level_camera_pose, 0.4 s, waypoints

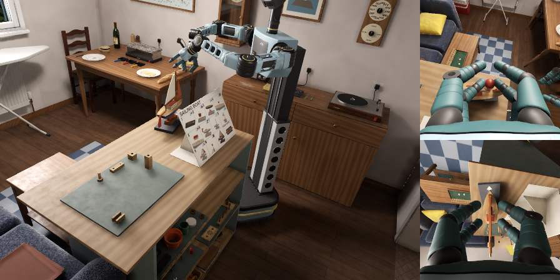R -87 645 1833, -14 91 -40, 94 0 -35, 28, tips 19 -22 131, 19 22 131, -19 22 131, -19 -22 131. L -163 551 1663, -69 66 28, 33 -5 94, 12, tips 19 14 131, 19 -14 131, -19 -14 131, -19 14 131. Base. Camera 924, 5 54 84, 100 -8 0
R478661708486591460594500465028t500500500i500500500m500500500r500500500 L459638666431566528533495594012t500500500i500500500m500500500r500500500 B500500500

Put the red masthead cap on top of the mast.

R478661708486591460594500465027t500501500 L459641665431566528533495594012m500518492r500482492
